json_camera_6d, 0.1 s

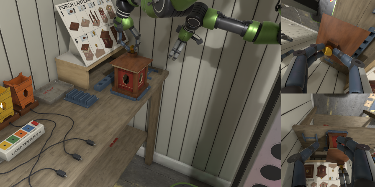R 158 -187 1129, -38 71 58, -30 50 -81, 46, tips 0 -32 146, 12 31 146, -12 31 147. L -41 -218 1116, 31 84 45, -92 15 36, 19, tips 0 19 144, 12 -17 146, -12 -17 146. Base. Camera 668, 6 -83 -55
{"right": {"position": [0.158, -0.187, 1.129], "rotation": [0.874, 0.485, -0.017, -0.296, 0.505, -0.811], "gripper": 0.046, "thumb": [0.000, -0.032, 0.146], "index": [0.012, 0.031, 0.146], "middle": [-0.012, 0.031, 0.147]}, "left": {"position": [-0.041, -0.218, 1.116], "rotation": [-0.233, 0.522, -0.821, -0.922, 0.150, 0.357], "gripper": 0.019, "thumb": [0.000, 0.019, 0.144], "index": [0.012, -0.017, 0.146], "middle": [-0.012, -0.017, 0.146]}, "base": [0.000, 0.000, 0.000]}

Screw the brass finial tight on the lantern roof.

{"right": {"position": [0.158, -0.187, 1.129], "rotation": [0.874, 0.486, -0.017, -0.296, 0.505, -0.811], "gripper": 0.046, "thumb": [0.000, -0.032, 0.146], "index": [0.012, 0.030, 0.146], "middle": [-0.012, 0.030, 0.147]}, "left": {"position": [-0.041, -0.219, 1.115], "rotation": [-0.232, 0.522, -0.821, -0.922, 0.150, 0.356], "gripper": 0.026, "thumb": [0.000, 0.024, 0.145], "index": [0.012, -0.021, 0.146], "middle": [-0.012, -0.021, 0.146]}, "base": [0.000, 0.000, 0.000]}
